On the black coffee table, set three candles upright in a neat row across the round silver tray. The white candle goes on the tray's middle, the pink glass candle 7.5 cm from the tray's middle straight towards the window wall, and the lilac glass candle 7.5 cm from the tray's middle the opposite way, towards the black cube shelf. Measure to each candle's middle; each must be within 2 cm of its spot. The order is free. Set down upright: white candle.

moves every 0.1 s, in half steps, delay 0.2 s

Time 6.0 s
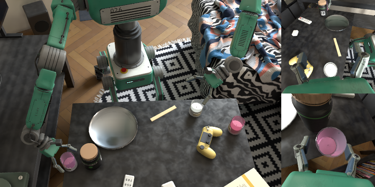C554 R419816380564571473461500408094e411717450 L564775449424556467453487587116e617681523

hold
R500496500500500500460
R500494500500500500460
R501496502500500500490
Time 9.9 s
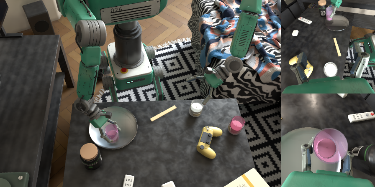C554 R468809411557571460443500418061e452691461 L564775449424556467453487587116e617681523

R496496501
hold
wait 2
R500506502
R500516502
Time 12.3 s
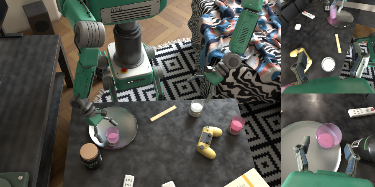C554 R456805417557572460442499418094e449689461 L570782457436561454436491577100e625684532

R418436529 L532544543503466486500
R418438529 L530546543503468486500
R418438529 L527546538505470487500
R418440529 L524546529505472489500
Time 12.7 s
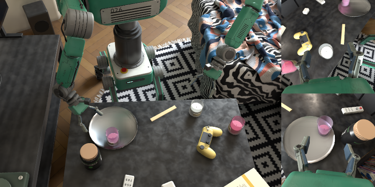C554 R438791423557571459442500418094e440677462 L577792466456568442419497558098e637699549

R421444527 L514536516504478493500
R429448525 L508524508501484494500
R446460519 L501510502
R464474511
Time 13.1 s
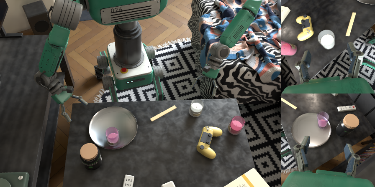C554 R424780429557571460442500418094e431667464 L580800469468571438411500546098e641714558

R483488504
hold
R500498502
R500498502
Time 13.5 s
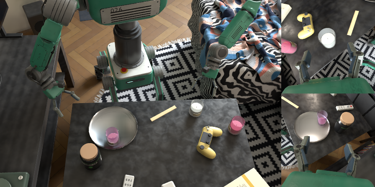C554 R419777430557571460443500418094e428665465 L580800469468571438411500545098e641715558

hold
hold
L496496501
R498498500 L496494501
hold
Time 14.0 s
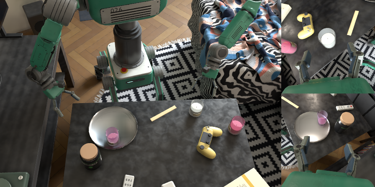C554 R419777430557571460442500418094e428665465 L580800469468571438411500546098e641715558

hold
L498496501
hold
L497504495
L492520483
L485536469502500500500
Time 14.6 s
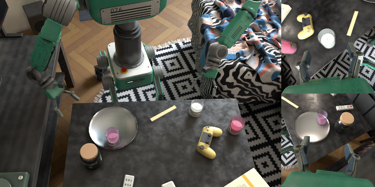C554 R419777430557571460443500418094e428665465 L580800468468571438411500546098e641715557

L480548458
L477552453
L477548455
L479538462
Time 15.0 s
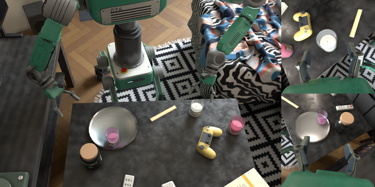C554 R419777430557572460442500418094e428665465 L576809461468572438411500546098e637722546

L484524473
L491512485500500500460
R500498502 L495504495500500500460
L499500498498500500460
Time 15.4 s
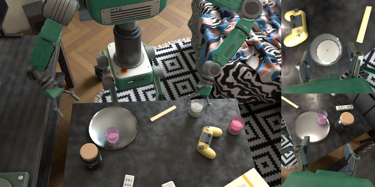C554 R419777430557571460443500418094e428665465 L572818453468572439411499546098e633728539

hold
hold
L500498502500500500460
L500498502500500500460
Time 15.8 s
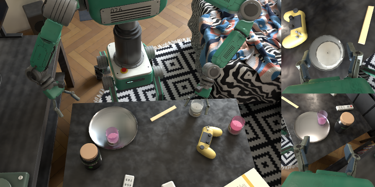C554 R419777430557571460443500418094e428665465 L572818453468572438411500546076e633728539

L500498502500500500490
L500498502500500500490
L500498502500500500490
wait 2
L500476502
L498452501
L486424497
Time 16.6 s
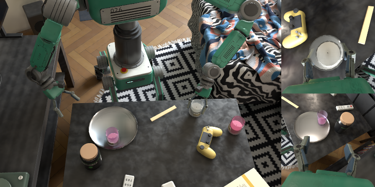C554 R419777430557571460443500418094e428665465 L572817453468572438411500546065e633727539

L470412494
L441428489
L411454483500500498500
L396478479
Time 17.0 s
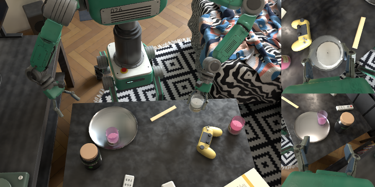C554 R419777430557571460443500418094e428665465 L568803452468572438411500546065e633717537

L392490478
L392496478
L394500479
L393502481
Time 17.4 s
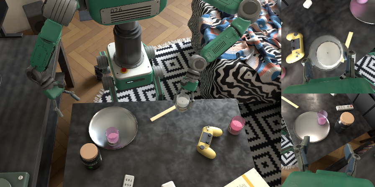C554 R419777430557572460442500418094e428665465 L543799447469572438411500545065e623721521

L393502481
L395502481
L395502481
L395504481
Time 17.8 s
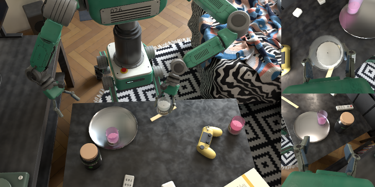C554 R419777430557571460442500418094e428665465 L519801442469572438411500545065e607727507

L395504481
L395504481
L395504481e405530467
L396506479e404528473
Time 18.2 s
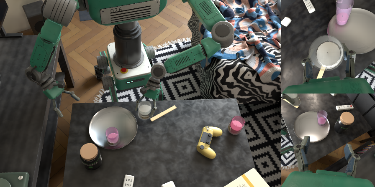C554 R419778430557571460442500418094e428665465 L499803438469572438411500545065e587732496

L398508480
L406512482
L417514485
L444518492
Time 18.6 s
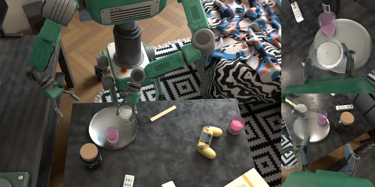C554 R419778430557571460442500418094e428665465 L476805433469572438411500545065e565737492

L472518497
L492510498
hold
hold
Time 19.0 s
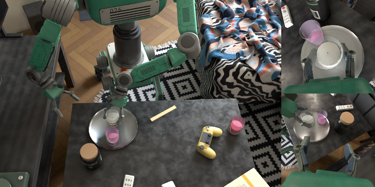C554 R419778430557571460442500418094e428665465 L464810431469572438411500545065e556740492

L503496503500498500500
L501496502
hold
hold
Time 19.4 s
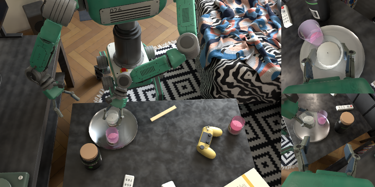C554 R419778430557571460442500418094e428665465 L465810431469572438411500545065e556740492

hold
L504496501
hold
L503496503
hold
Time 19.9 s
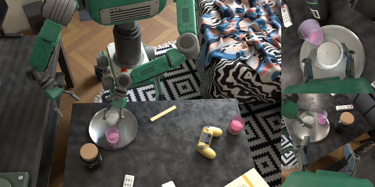C554 R419778430557571460443500418094e428665465 L465810431469572438411500545065e556740492

hold
hold
L501502496
L501510490500502502500
L501518490
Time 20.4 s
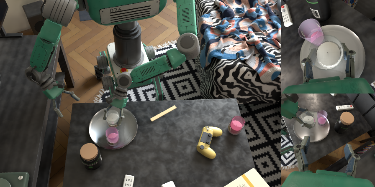C554 R419778430557571460443500418094e428665465 L465811431469572438411500545065e556741492

L502522492
L501518496498500500500
L502512500498500500532
L500504502
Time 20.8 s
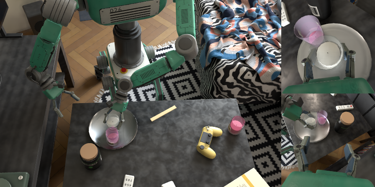C554 R419778430557571460442500418094e428665465 L465816429468572438411500546065e554744493

hold
L501498502
hold
hold
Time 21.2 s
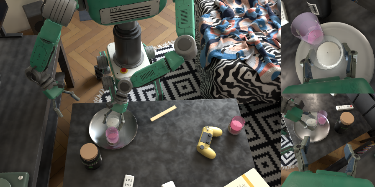C554 R419778430557571460443500418094e428665465 L465817429468571438411500546097e554745493

hold
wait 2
L507480514
L517464529
L539448541
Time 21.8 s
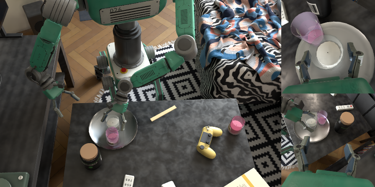C554 R419778430557571460443500418094e428665465 L465816430468571438411500546098e555744493

L560442548
L580446543
L594456535500496500500
L603466524500492500500
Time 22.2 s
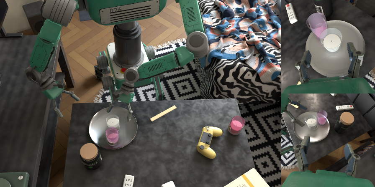C554 R419778430557571460443500418094e428665465 L480804440468571437411500545098e572737493

L605474517500492500500
L609482511500488500500
L612486506500484500500
L611490504500484500500
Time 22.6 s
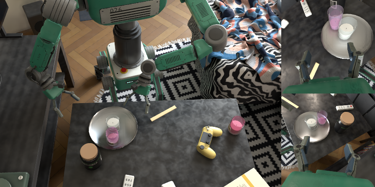C554 R419777430557571460443500418094e428665465 L500799443472571435408500539098e592732499

L611490502500484500500
L611490502500482500500
L611490502500482500482
L609490501500482500500e562492555
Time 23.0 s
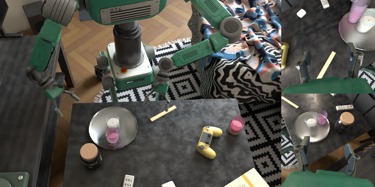C554 R419777430557571460443500418094e428665465 L525797443481571432404500527098e609728509

L609490503500484500500
L611490504500484500500
L609490501498482500500
L609490501498482500500
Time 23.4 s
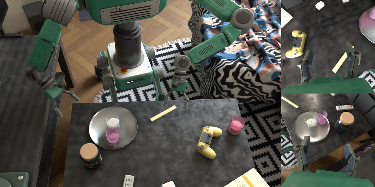C554 R419777430557571460443500418094e428665465 L549796443489571430401499515080e622726522

L609490503500482500500
L609490503500482500500
L609490501500482500500
L611490502500484498500
